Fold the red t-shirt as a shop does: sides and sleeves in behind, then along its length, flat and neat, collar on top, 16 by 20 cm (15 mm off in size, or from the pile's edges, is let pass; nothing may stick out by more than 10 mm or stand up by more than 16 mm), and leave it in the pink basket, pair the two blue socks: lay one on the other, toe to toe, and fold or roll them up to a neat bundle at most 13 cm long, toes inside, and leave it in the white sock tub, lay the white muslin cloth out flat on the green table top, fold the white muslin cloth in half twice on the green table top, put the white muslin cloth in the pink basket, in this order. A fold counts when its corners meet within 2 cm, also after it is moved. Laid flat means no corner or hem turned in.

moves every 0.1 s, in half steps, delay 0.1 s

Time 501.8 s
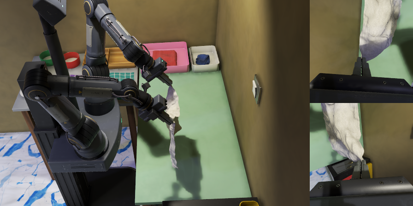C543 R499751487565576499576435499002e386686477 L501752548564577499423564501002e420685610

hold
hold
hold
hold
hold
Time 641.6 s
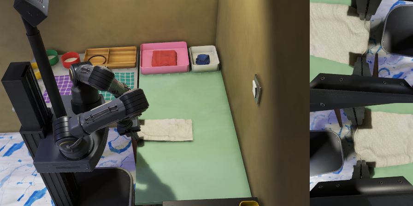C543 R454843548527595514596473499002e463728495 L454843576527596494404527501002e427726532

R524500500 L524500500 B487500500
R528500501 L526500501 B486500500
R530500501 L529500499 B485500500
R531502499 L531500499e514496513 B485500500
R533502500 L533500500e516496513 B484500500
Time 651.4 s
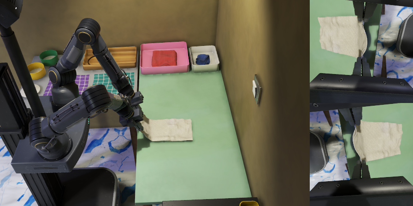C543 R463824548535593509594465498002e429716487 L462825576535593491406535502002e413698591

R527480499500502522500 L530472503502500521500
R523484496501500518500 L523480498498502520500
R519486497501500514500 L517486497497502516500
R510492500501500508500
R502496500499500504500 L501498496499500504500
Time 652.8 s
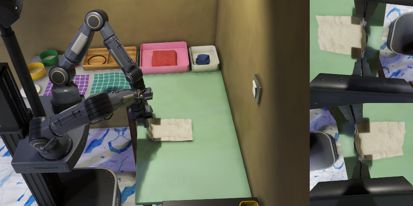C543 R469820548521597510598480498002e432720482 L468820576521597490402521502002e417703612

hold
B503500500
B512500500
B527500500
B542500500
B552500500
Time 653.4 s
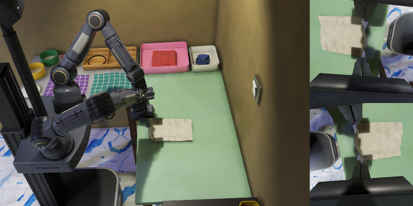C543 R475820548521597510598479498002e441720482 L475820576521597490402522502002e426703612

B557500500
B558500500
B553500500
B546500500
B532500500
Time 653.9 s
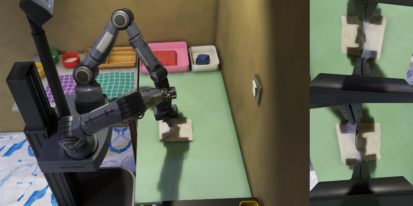C543 R505820547520597510598480498002e469720482 L504820575521597490402521502002e454703612

B518500500
hold
hold
hold
hold
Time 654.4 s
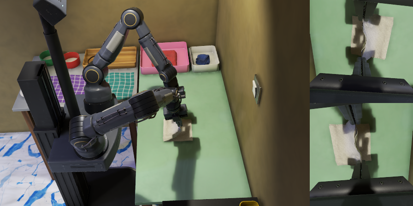C543 R510820547521597510598479498002e473719482 L510820575521597490402521502002e458702612

L502502498
hold
hold
hold
hold
R502502498501500506500 L502502500501500506500
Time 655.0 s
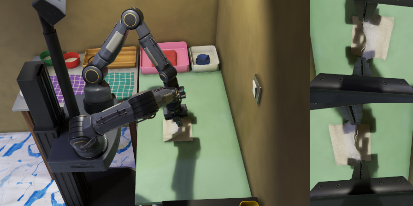C543 R511820547521597510598480498002e474720481 L510820575521597490402521502002e459703612

R506506499500500512500 L506506499502500513500
R511510498500500520500 L513510498502500521500
R513514498501500527500 L516514499501500527500
R515518497501500531500 L518518499502500533500
R517522497500500533500 L518522499502500533500
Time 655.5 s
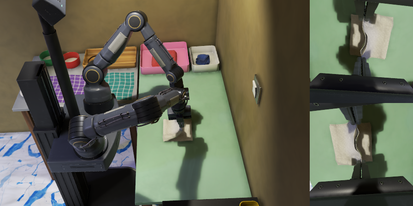C543 R513823547504599510600496497002e479729480 L514823575504600492400505502002e467711614

R517524497502500535500 L518524499502502533500
R517528495502500535500 L518528499504502535500
R517532495502500533500 L518532499504500535500
R517536495500500533500 L518534499504500533500
R517536495500500533500 L518536499503500531500
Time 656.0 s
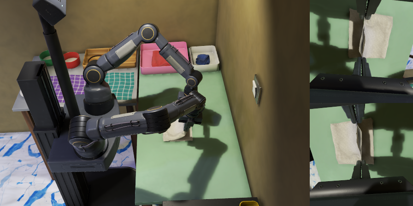C543 R518830546475596512597526498002e486747485 L519830575474596495404474503002e481730610

R515534497499500530500 L516534499503500529500
R511528496500500522500 L512528500502500523500
R507522495499500516500 L506520499501500518500
R503510496500500510500 L502510500
hold
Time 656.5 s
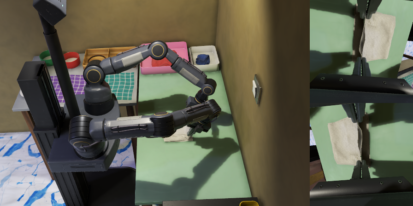C543 R522838546454588512589546498002e489761495 L523838575453588495412453502002e487746604

R498498498
hold
hold
R503504496498502498500 L502504500502502500500
R505508497 L504508501
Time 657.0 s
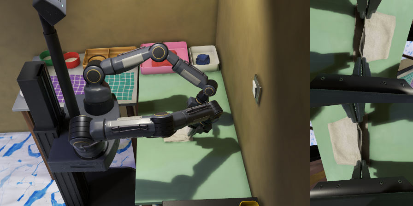C543 R522838546454588512588547498002e489762495 L523838575453588496412453503002e488747603

R505510497 L506510501
R504510499498500498510 L506508501502500498510
R507506497499500496507 L506504501501500496507
R507500497499500492512 L506500501501500492512
R506496499500500490500 L504498501500500490500
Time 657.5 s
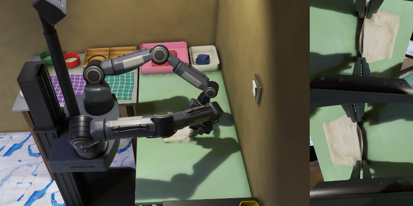C543 R524840545456589512589545497012e489763495 L525840575455589497411455503006e488748602

R504496501500500490500 L504496499500500490500
R504498499500500490500 L504496499500500490500
R504498499500500490500 L504498499500500490500
R506496499499500486500 L506496499501500486500
R510492500499500482504 L510492500499500482504
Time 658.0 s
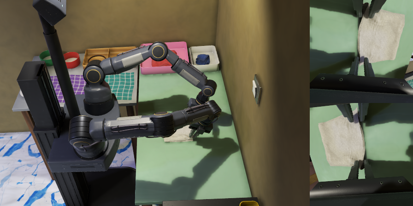C543 R526840545465593511593536497014e489758493 L527840575464593497407464503014e487743604

R512480500498500475500 L513482498498500477500
R511470498499500473506e493458472 L511470498499500473506
R504456501499500471500 L504456499499500471500
R498452500501500472500 L498452500499500471500
R496466499499500482500 L496466499499500482500
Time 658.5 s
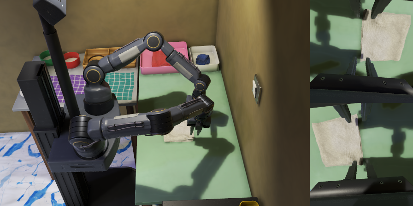C543 R528832545488599510599513497024e486745486 L529832575486599496401486503024e480729608

hold
hold
hold
hold
hold
hold
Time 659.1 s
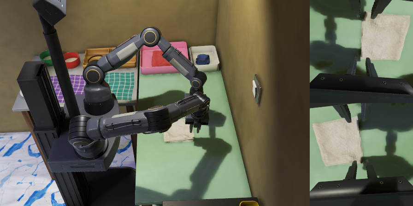C543 R528831545490599510599510497024e485743485 L529831574489599496401489503024e479726608

R498498500
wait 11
R480494500501498496503 L478492500501500496503
R458488498499498494506 L457488500501500494506
R433484498498500489500 L433484500502500490500
R417488499496500487509 L417488499500500488509
R403494499496498487500 L403494499501500486500
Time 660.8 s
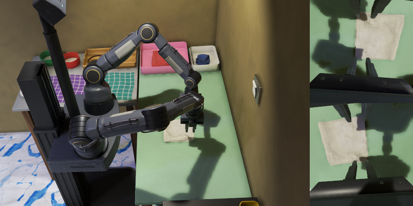C543 R519829545496600509600505497031e481733482 L519829575494600496400495503033e472716610

R401502498496498487500e474448497 L399500498501500486500
R403512499498500487500e479458506 L401512498501500486500
R411520500498500489503 L409520498500500488503
R427522501497500493500 L427522499499500492500
R447520501499500496500 L447518499501500496500
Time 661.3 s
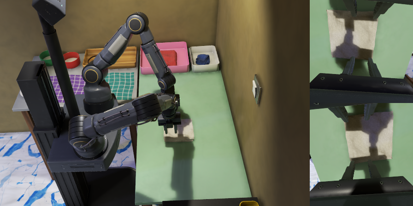C543 R495831545507600506600493498036e476722484 L495831574507600496400507503036e463705604

R470512499 L469512501500500498500
R488504498500500498500
hold
R498498502
hold
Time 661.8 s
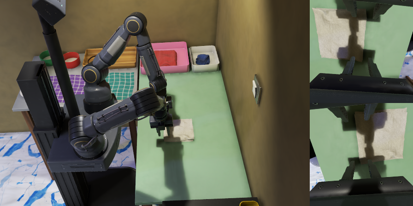C543 R490834545509599506600491498036e475720486 L490833574508600496400508503036e463704602

hold
hold
L500500500
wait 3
R498508502 L498508498
R498520502 L496520497
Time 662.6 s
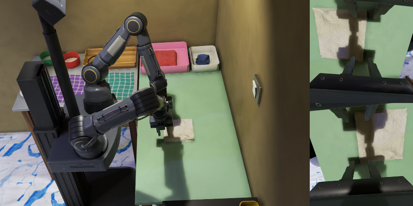C543 R490834545509599506600491498036e475721487 L490834574508600496400508503036e463705601

R498526502 L497526495
R498526502 L498524498
R498524502498500500500 L498524498
R498522502 L498524498
R498514502 L496514497
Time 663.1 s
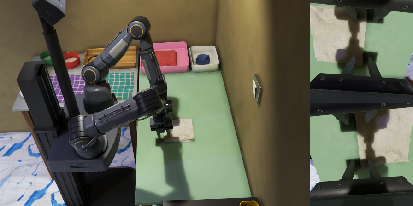C543 R489840546509600505600492498036e478725490 L490840574508600496400508503036e468709596

hold
L498498500
hold
hold
R500500500 L498502500
R500502500
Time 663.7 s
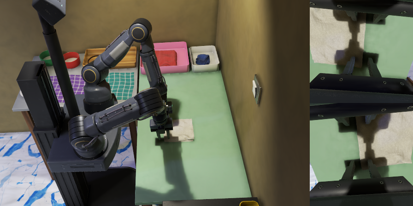C543 R489842546509600505600491498036e478725491 L490841573508600496400508503036e468709595

R498504500 L498504500
R498504500 L500502500
R498504500 L500504500
R500504500
L498504500
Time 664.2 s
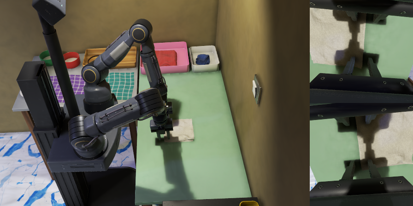C543 R490843546509600505600491498036e479726491 L490843573508600496400508503036e469710594

R500504500500502500500
L498504500
hold
hold
hold
